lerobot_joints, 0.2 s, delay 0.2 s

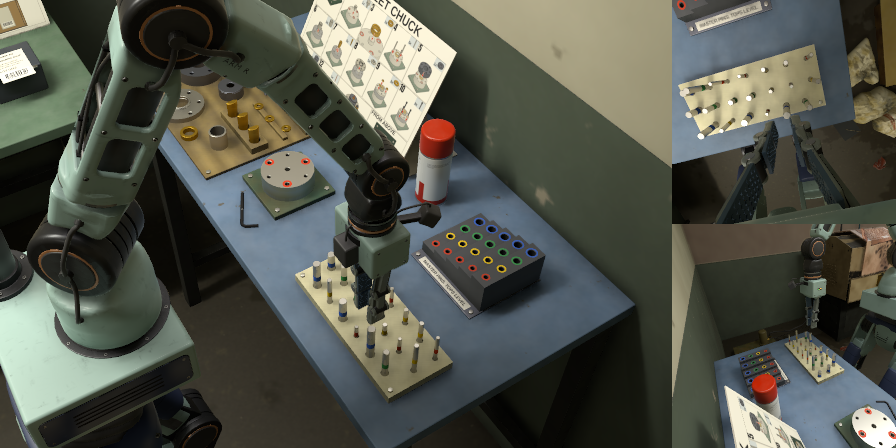R joints 44 20 27 132 -17 31 -4, 363 -113 128, 1 1 -100, 0 -100 -1, 21. Torso joints 400. Base. Camera -52 -704 1080, 35 58 -74, 85 -52 -1
{"j1.pos": 43.5, "j2.pos": 20.0, "j3.pos": 26.9, "j4.pos": 131.9, "j5.pos": -16.6, "j6.pos": 30.7, "j7.pos": -3.7, "grip.pos": 15, "t1.pos": 399.8, "forward.pos": 0.0, "left.pos": 0.0, "turn_left.pos": 0.0}

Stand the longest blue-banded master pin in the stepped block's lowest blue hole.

{"j1.pos": 40.7, "j2.pos": 24.3, "j3.pos": 23.4, "j4.pos": 132.1, "j5.pos": -20.3, "j6.pos": 26.4, "j7.pos": -0.9, "grip.pos": 15, "t1.pos": 399.8, "forward.pos": -0.1, "left.pos": 0.0, "turn_left.pos": 0.0}
